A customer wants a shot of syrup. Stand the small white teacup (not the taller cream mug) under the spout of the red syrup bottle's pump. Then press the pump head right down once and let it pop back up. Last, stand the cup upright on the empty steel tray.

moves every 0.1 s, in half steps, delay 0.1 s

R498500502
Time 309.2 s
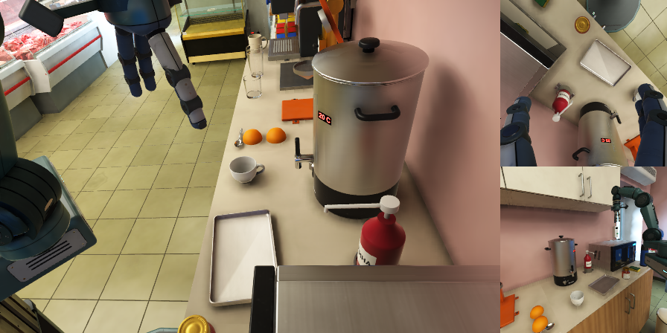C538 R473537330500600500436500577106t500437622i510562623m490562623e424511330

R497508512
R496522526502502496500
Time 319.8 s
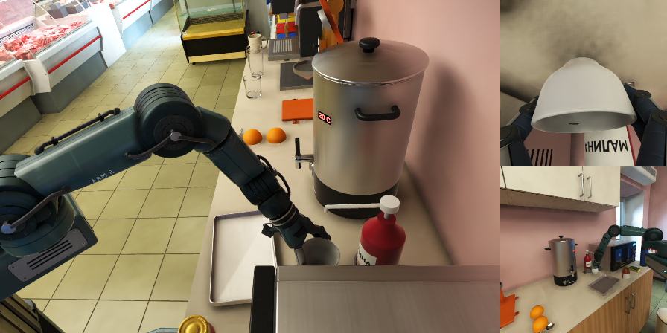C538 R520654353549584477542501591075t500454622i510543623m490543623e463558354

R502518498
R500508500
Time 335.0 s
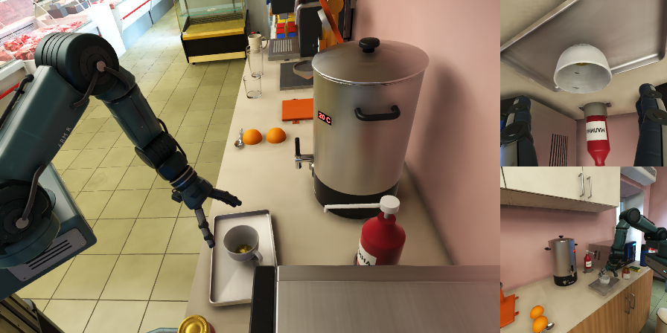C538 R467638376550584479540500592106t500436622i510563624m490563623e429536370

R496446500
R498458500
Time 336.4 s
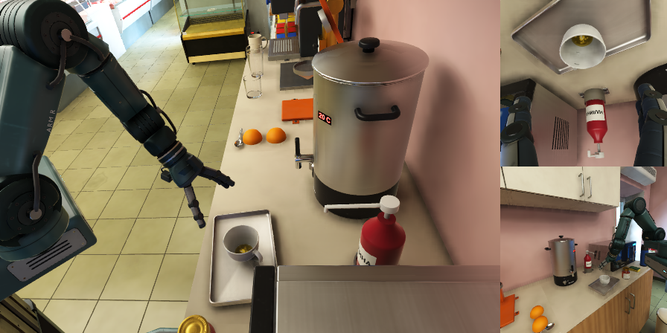C538 R466623376550584478541500591106t500436623i510562624m490563623e426525365

hold
hold
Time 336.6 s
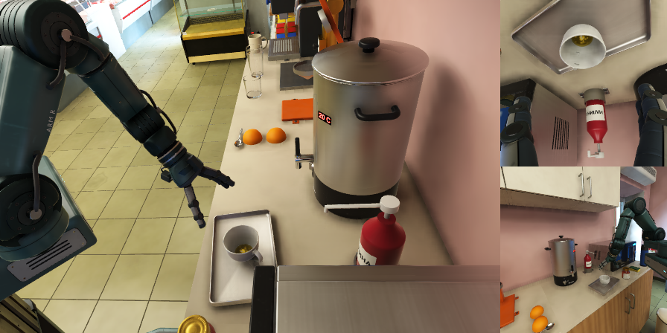C538 R466623376550584478541500591106t500436623i510562624m490563623e426525365

hold
hold
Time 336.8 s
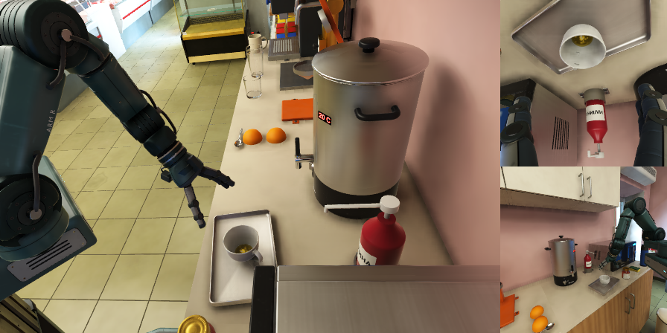C538 R466623376550584478541500591106t500436623i510562624m490563623e426525365

hold
hold
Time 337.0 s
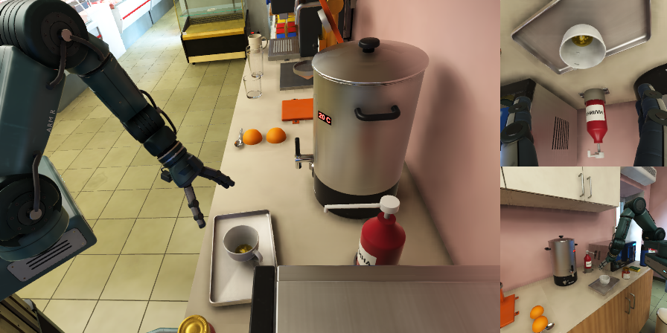C538 R466623376550584478541500591106t500436623i510562624m490563623e426525365

done
